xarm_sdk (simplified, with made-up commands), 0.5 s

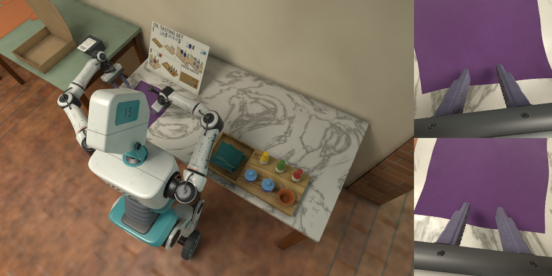R 442 222 44, 5 51 -86, 99 -10 0, 50. L 468 458 42, -4 -37 -93, -99 11 0, 50. Base. Camera -157 -509 1246, 40 28 -87, 47 -88 -6
right.set_servo_cartesian([441.8, 221.6, 44.2, -179.8, -31.0, 84.0])
right.set_gripper_position(329)
left.set_servo_cartesian([468.3, 458.1, 42.3, 179.9, -21.9, -96.2])
left.set_gripper_position(333)
base.move(0.0, 0.0, 0.0)

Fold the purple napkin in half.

right.set_servo_cartesian([440.2, 223.1, 14.3, -179.8, -31.1, 84.2])
right.set_gripper_position(256)
left.set_servo_cartesian([465.5, 457.7, 13.3, 179.9, -21.9, -95.9])
left.set_gripper_position(260)
base.move(-0.2, 0.0, 0.0)
